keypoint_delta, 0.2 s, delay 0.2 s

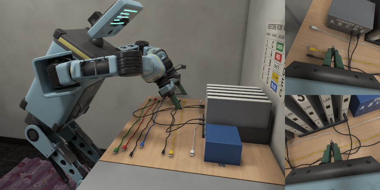R 182 403 1235, 54 82 -18, -32 0 -95, 10. L 261 421 1566, 57 82 -8, -15 1 -99, 10. Base. Camera 509, 0 27 96, 100 -1 0

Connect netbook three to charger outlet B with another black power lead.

R563531514501499503511499520 L557534491497500496498501478 B500500500
